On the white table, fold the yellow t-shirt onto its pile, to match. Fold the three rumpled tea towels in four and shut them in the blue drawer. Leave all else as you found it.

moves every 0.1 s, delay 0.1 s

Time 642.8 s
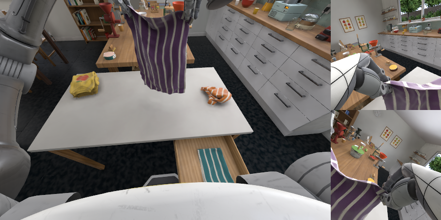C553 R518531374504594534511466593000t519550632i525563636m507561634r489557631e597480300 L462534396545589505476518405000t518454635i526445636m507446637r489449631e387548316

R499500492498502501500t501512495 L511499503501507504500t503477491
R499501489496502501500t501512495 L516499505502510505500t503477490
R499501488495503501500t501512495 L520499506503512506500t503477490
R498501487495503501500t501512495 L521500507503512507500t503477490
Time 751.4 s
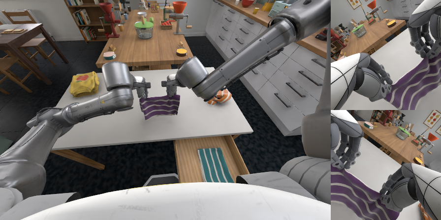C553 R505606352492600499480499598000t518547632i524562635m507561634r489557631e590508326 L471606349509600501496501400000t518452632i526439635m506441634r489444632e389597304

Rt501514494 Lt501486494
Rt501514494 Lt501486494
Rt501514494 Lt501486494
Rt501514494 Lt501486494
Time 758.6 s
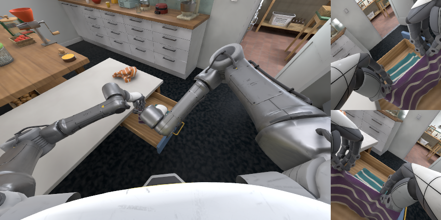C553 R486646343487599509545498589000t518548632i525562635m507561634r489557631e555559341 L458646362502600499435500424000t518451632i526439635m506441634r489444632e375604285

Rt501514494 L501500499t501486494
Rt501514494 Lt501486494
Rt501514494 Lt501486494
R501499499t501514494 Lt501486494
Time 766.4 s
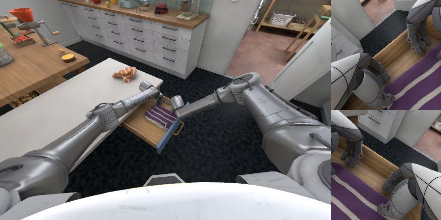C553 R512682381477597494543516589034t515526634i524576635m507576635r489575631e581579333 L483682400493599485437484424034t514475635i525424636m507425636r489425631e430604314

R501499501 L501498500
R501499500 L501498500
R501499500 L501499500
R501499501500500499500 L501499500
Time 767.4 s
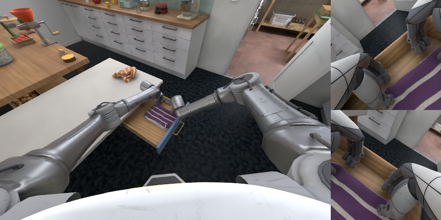C553 R513682382478597494543515589034t514526634i524576635m507575635r489576631e581579333 L484682401493599485437484424033t514474634i525425635m507425635r489424632e433604315

R500488499502500499500m500501501 L500488498
R500483498502501499500e500490503 L500482498502500499500m500497500
R500480497502501498500m500501500e500487504 L500479497503500498500
R499479497503500498500e501488503 L499478497503500498500m500499500
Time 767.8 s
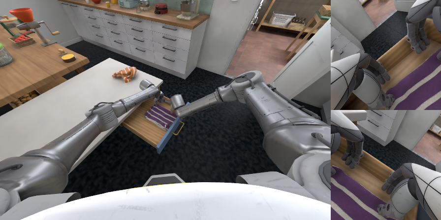C553 R513677382479598497544512589034t514526634i524576635m507576636r489576631e582575334 L484677401493599487436486424034t514474634i525425635m507423635r489424632e427604314

R499479497503500498500m500500499e500489503 L499478497503500498500m500501500
R500479497503500498500e500488503 L499478496
R499479496502500498500 L500479495502501498500
R499479495502500499500 L499479495502501498500m500501500
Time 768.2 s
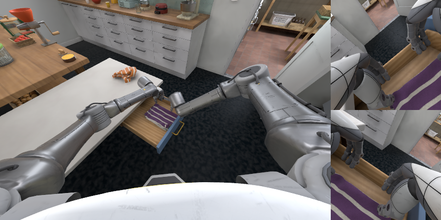C553 R513668381482598502544507589034t514526634i524576635m507576635r489576631e583570335 L484668400496600491436491424034t514474634i525425635m507424635r489424632e420603313

R498478494502500499500 L498479494502500499500
R498479493502500498500 L498478493502500499500e487494500
R497480492502500498500 L498478492502500498500
R497479492502501498500 L497479492502500498500
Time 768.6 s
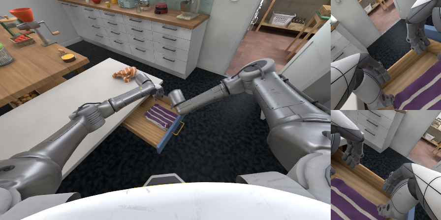C553 R512660379484599505544503590034t514526634i524576635m507576635r489576631e585565335 L484659398498600495436495424033t514474634i525424635m507424635r489424632e413602312

R497479492502501498500e497487503 L496480491502500498500
R497482492502500499500e496488503 L497481491
R497484492502500499500 L497484492501501499500
R498487493 L498487493501501499500
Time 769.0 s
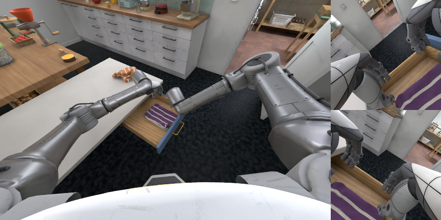C553 R511651376486599508545499589034t514526634i524576635m507576635r489576631e584560336 L483651395500600498436498424033t514474634i525424635m507424635r489424632e407601311

R498490495500500499500 L498491494501500499500
R498494497500500499500 L499495497
R499498498
hold
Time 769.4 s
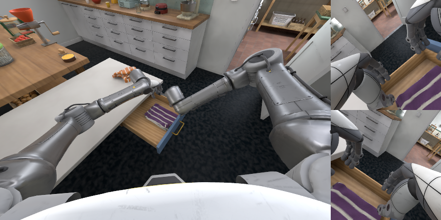C553 R511648375487599509545498589034t514526634i524576635m507576635r489576631e584558337 L482648393501600499435500424033t514474634i525424635m507424635r489424632e405601310

hold
R504493499500497499500t500498500i500502500m500502500r500502500 L497492493500498500500t500502500i500498500m500498500r500498500
R507486500499493498500t499494500i500506500m500506500r500506500 L493486487499495501500t500503500i500497500m500497500r500497500
R510479500498490498500t499493500i500508500m500507500r500508500 L489479481499492501500
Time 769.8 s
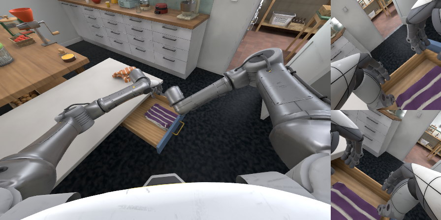C553 R512647374488599508542498591036t514525634i524577635m507577635r489577631e586556336 L481646392501600499437500422035t514475634i525423635m507423635r489423632e403601308

R512475500497488498500t499494500e518472495 L487475478499491501500
R514473500496487497500 L485473476498490501500
R514472501497487497500 L485473476497490502500
R514472501497487497500 L485473476497490502500
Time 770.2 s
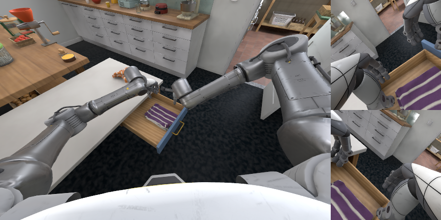C553 R516638375490599502528500596049t513518634i524584635m507583635r489584631e592547334 L476637384500600498447498415039t514477634i525422635m507422635r489421632e397601306

R514473500496488497500 L485473476498490502500
R513473500497488496500e513473490 L485473476498490501500
R513473501497487496500e513473489 L485474477497490501500
R512475501497488497500e511475489 L487476478497491502500
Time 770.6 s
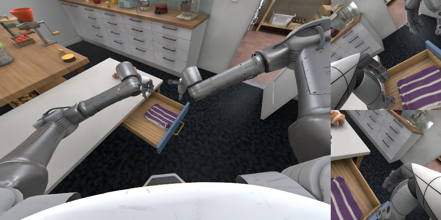C553 R522627375495600497510504599050t513518634i524584635m507583635r489584631e600535329 L470626374499600495460495408039t514477634i525422635m507421635r489421632e391599303

R511477500497490498500 L488478480498492502500
R509482500498492498500 L491482485498494501500
R506487499498494499500 L493487489498495501500
R503493499499497499500 L496493494
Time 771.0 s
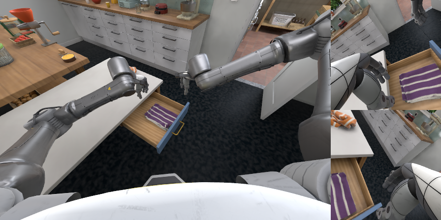C553 R527617376500600492493508599050t513518634i524584635m507583635r489584631e605525324 L464617366498600493472492404039t514477634i525422635m507421635r489421632e387596302

L499497497
hold
hold
hold
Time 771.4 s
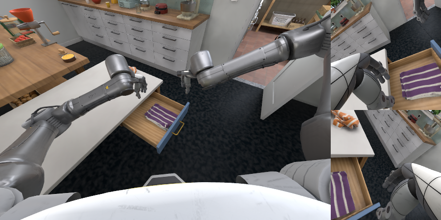C553 R528616375501600491491509599050t513518634i524584635m507583635r489584631e606525324 L464616365498600492474491404039t514477634i525422635m507421635r489421632e387595302

B502499505
B507497515
B512495526
B516493535
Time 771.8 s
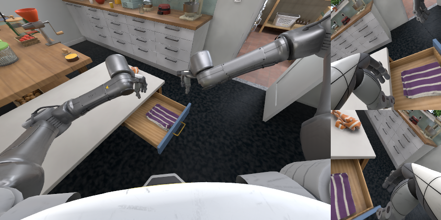C553 R528616376501600492491508599050t513518634i524584635m507583635r489584631e605525325 L464615365497600492474491404039t514477634i525422635m507421635r489421632e386596304

B520491545
B525489554
B528488562
B531488568
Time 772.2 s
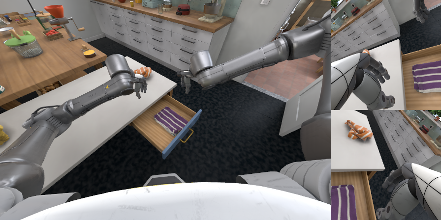C553 R528616376501600492491508599050t513518634i524584635m507583635r489584631e605525324 L464616365497600492474491404039t514477634i525422635m507421635r489421632e386595303

B534487574
B536486578
B537485580
B537485581
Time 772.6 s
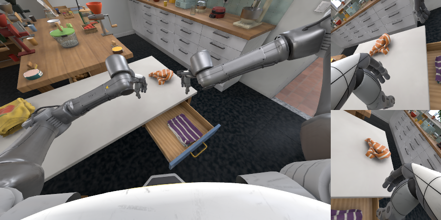C553 R528616376501600491491509599050t513518634i524584635m507583635r489584631e605525324 L464616365498600491474491404039t514477634i525422635m507421635r489421632e386595302

B537486581
B536486579
B534486575
B532487570
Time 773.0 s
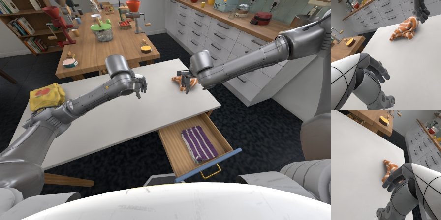C553 R528616375501600491491509599050t513518634i524584635m507583635r489584631e605525323 L464616365498600491474491404039t514477634i525422635m507421635r489421632e387595302

B530488564
B526489557
B522491549
B518493540
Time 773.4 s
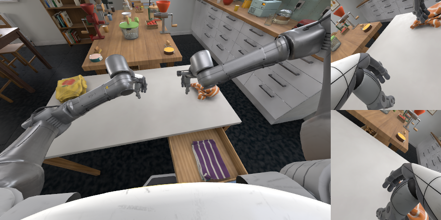C553 R528616375501600491491509599050t513518634i524584635m507583635r489584631e607524320 L464616364498600491474491404039t514477634i525422635m507421635r489421632e387595303

B513494530
B508496519
B504498508
hold
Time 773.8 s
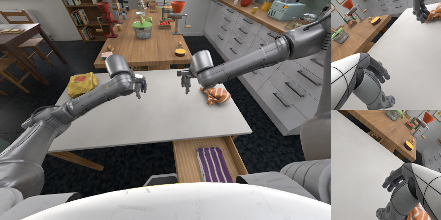C553 R528616375501600491491509599050t513518634i524584635m507583635r489584631e606524323 L464616364498600491474491404039t514477634i525422635m507421635r489421632e387595302

R500499499
hold
hold
R506502504502503500500t500499500i500501500m500502500r500501500
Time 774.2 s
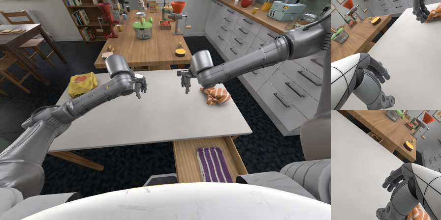C553 R528616376501600492491508599050t513518634i524584635m507583635r489584631e605525324 L464616365498600491474491404039t514477634i525422635m507421635r489421632e387595303

R513505509504506499500t499496500i500504500m500505500r500504500
R521507514506508499500t499495500i500505500m500505500r500505500
R525509517507510498500
R527511519508512498500
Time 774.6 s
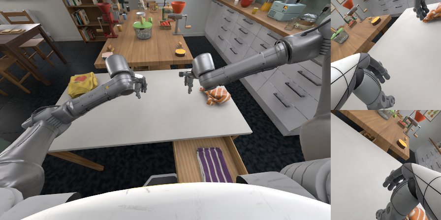C553 R536619382502600499503501600059t512514634i524588635m507588635r489589631e608529323 L464616365498600491474491404039t514477634i525422635m507421635r489421632e387595303

R527511520508512498500e504515501
R527511520508511498500e503513501
R527510519509511498500e501515502
R526511519509512498500e502517502
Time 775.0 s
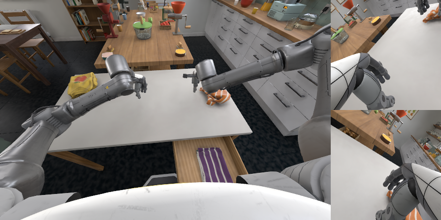C553 R548624391505599510520489597060t512513634i525589635m507588635r489589631e610535323 L464616365498600491474491404039t514477634i525422635m507421635r489421632e387596302

R526511519509512498500e500516503
R526511520508512498500e499516503
R526510520508511498500e497516504
R524509518508510498500e496515504
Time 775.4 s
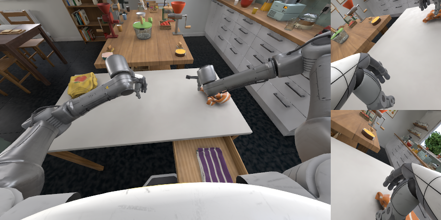C553 R558628399510598519534479592060t512513634i524589635m507589635r489589631e610539324 L464616365498600491474491404039t514477634i525422635m507421635r489421632e386595303

R521508515507509499500
R517507511506508499500
R512503508504506499500
R506501504502503499500
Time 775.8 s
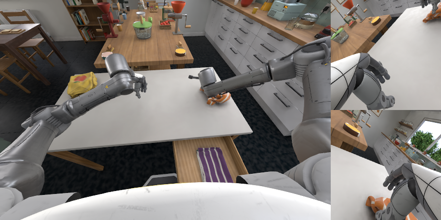C553 R567631406514595526546470584060t512513634i524589635m507588635r489589631e609545324 L464615365498600491474491404039t514477634i525422635m507421635r489421632e386595303

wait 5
R499499499
hold
R499499499
hold
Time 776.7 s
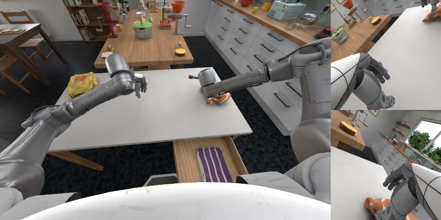C553 R568632407515595527546469583060t512513634i524589635m507588635r489589631e609546325 L464615365498600491474491404039t514477634i525422635m507421635r489421632e386595303

hold
R501501502499500501500t500499500i500501501m500501501r500501500
R503504505497500502500t500498500m500502501r500502500
R504507508495501503500i500501500m500502500
R505508509494501504500
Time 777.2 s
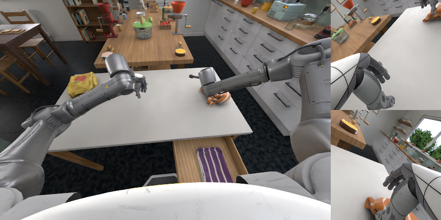C553 R568633409513596524547473584062t512512634i525590636m507590636r489591631e609546325 L464615365498600491474491404039t514477634i525422635m507421635r489421632e386595303

R505509509494501504500
R505510508494502504500
R505511507494502504500e491502506
R503511505494501504500
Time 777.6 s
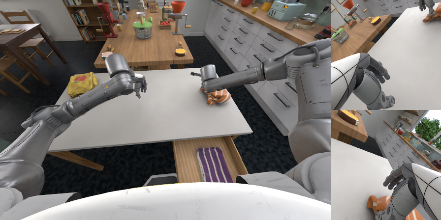C553 R571640413507599512551486585063t512511634i525590635m507591635r489591631e607548326 L464615365498600491474491404039t514477634i525422635m507421635r489421632e386595303

R502511504495501503500
R502512503497501502500
R501512503497500502500
R501513502497501502500
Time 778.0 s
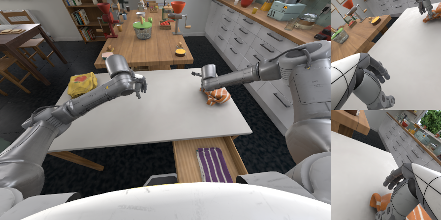C553 R571646414503600506552494585063t512511634i525590635m507591635r489591631e604551328 L464616365498600491474491404039t514477634i525422635m507421635r489421632e386595302

R501513501498501501500
R501511500498501501500
R500508500
R500506500499500501500
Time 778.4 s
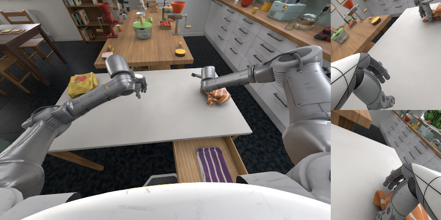C553 R572651415501600502553497585063t512511634i525590635m507591635r489591631e603554329 L464616365498600491474491404039t514477634i525422635m507421635r489421632e386595302

hold
hold
hold
hold
R501500497t500502500i500498500m500498500r500498500
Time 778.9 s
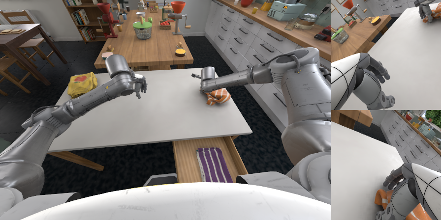C553 R572652415501600502553498585063t512511634i525590635m507591635r489591631e602555329 L464616365498600491474491404039t514477634i525422635m507421635r489421632e386595302

R503501497500500499500t500501500i500499500m500499500r500495500
R503501497t500507500i500496500m500498500r500494500
Rt500501500i500499500r500499500
Rt500503500i500498500r500499500
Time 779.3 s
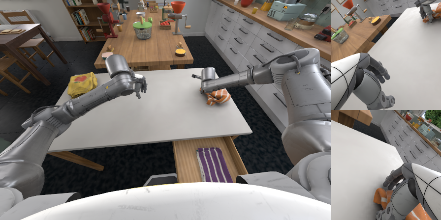C553 R573652414501600502553498585058t513514634i525587635m507589635r489587631e603555329 L464616365498600491474491404039t514477634i525422635m507421635r489421632e386595302

Rt500511499i500494500m500496500r500496500
Rt501514498i500492499m500495499
Rt501520497i500488499m500493499r500495500
Rt501520496i499487498m500491499r500494500
Rt501516496i499489498m500491499r500494500
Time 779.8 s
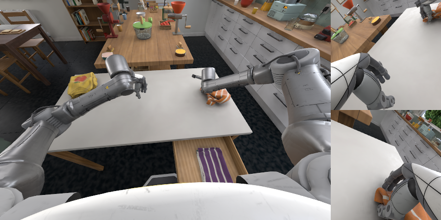C553 R573653414501600502553498585033t515531632i525577634m507583634r489582631e603555328 L464616365498600491474491404039t514477634i525422635m507421635r489421632e386595302

Rt500511497i499491498m500491499r500493500
Rt499506498i500493499m500493499r500493500
Rt499503500m500495500r500494500
Rt499505500i500495500m500495500r500495500
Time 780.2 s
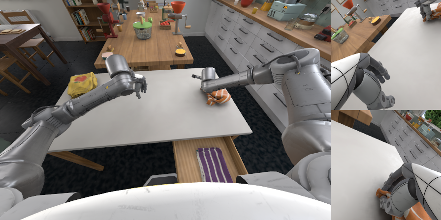C553 R573653414501600502553498585008t518544629i524565632m507572633r489573631e603555329 L464616365498600491474491404039t514477634i525422635m507421635r489421632e386595302

Rt499505499i500496500m500496500r500496500
Rt499506498i500495499m500495499r500495500
Rt499507498i500494499m500495500r500495500
Rt499507498
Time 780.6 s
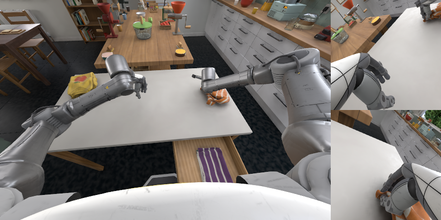C553 R573653414501600502553498585002t518546629i524563633m507567633r489567631e603555329 L464616365498600491474491404039t514477634i525422635m507421635r489421632e386595302

Rt499508497i499493498m500496499r500497500
Rt500509497i499492498m500495499r500497500
Rt500509497
Rt500510497r500498500
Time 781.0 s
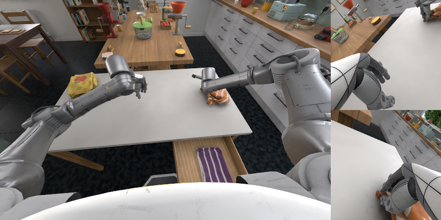C553 R573652415501600502553498585001t518546630i524562634m507565634r489562631e603555329 L464616365498600491474491404039t514477634i525422635m507421635r489421632e386595302

Rt500511496i499491497m499495498r500498500
Rt500511496i499490497m499494498r500498500
Rt500511496r500498500
Rt500512495
Rt500513495i498490496m500494498r500498500
Rt500513495i498489496
Rt500513495
Rt501513495m500493498
Rt501513495
Rt501514495m500493497
Rt501514495i499488496m500493497r500499500
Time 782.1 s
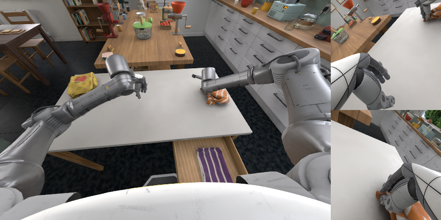C553 R573652415501600502553498585000t518547632i525562635m506564636r489559632e603555329 L464616365498600491474491404039t514477634i525422635m507421635r489421632e386595302

Rt501514495
R499498499t501514494m500492497
R499494498t501515494i498487495r500498500
R499489498501499500500t501515494
R498483498t501515493e501490500
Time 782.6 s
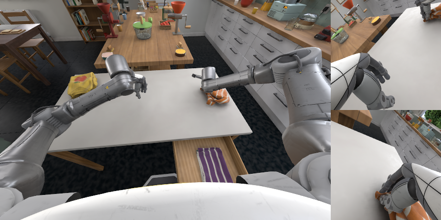C553 R573650414501600502553497585000t518546632i526561635m507564636r489557632e604554328 L464616365498600491474491404039t514477634i525422635m507421635r489421632e386595302

R498479497501498499500t501516493e501487501
R498477497501498499500t501516493e502485499
R498477497501498499500t501516493
R498478498501498499500t501516493
